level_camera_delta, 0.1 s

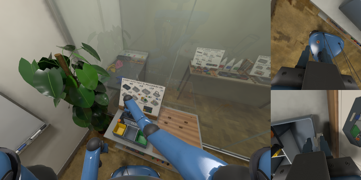R -60 792 468, 0 100 0, 34 0 94, 26. L -234 804 155, 0 100 5, 100 0 10, 36. Base. Camera 936, 0 71 71, 100 0 0

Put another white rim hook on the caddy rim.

R500494500500500500500 L500500500 B500500500
